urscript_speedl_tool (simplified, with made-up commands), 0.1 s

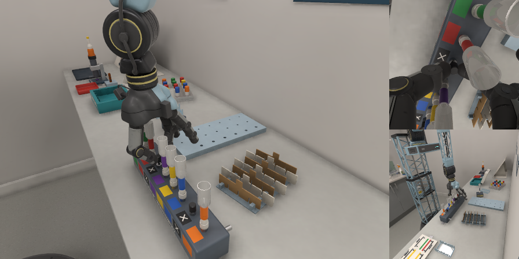R -97 337 473, 5 100 5, 64 -7 76, 7, tips 0 -16 175, 30 94 176, 0 14 178, -30 100 174. Base. Camera 434, -1 50 87, 100 2 0

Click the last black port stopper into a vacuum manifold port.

speedl(in_tool([0.002, -0.005, 0.028, 0.00, 0.00, 0.00]), a=5)
rq_move(255)
set_thumb([0.000, 0.000, 0.000])
set_index([0.000, 0.000, 0.000])
set_middle([0.000, 0.000, 0.000])
set_ring([0.000, 0.000, 0.000])
set_base([0.000, 0.000, 0.00])
